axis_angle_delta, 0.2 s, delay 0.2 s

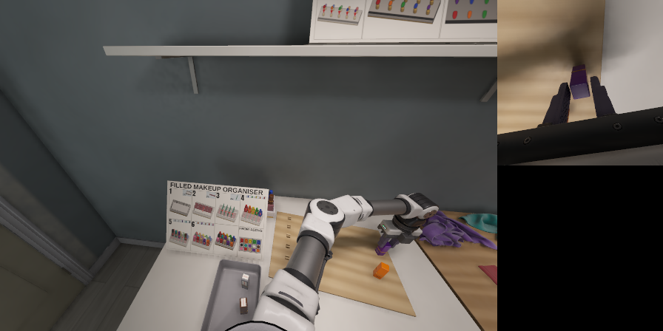R 676 -501 76, 0 0 -100, 5 -100 0, 30. Base. Camera 258 9 711, 82 8 -57, 10 -99 0

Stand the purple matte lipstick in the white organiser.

position: 0.0 0.0 -0.3; rotation: -0.57 -0.80 -0.20 0.1; gripper: 0.0
base: 0.0 0.0 0.0
